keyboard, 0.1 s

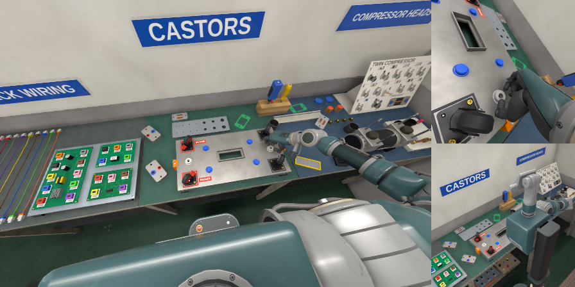R 292 661 353, 0 100 0, -71 0 70, 13, tips 17 27 106, 17 66 108, 6 43 74, -10 41 65, -21 39 59. Base. Head -10 60. Camera 718, 0 87 49, 100 0 0

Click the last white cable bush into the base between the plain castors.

> f1 w1 x4 thumb 1 0 0 index 1 -2 0
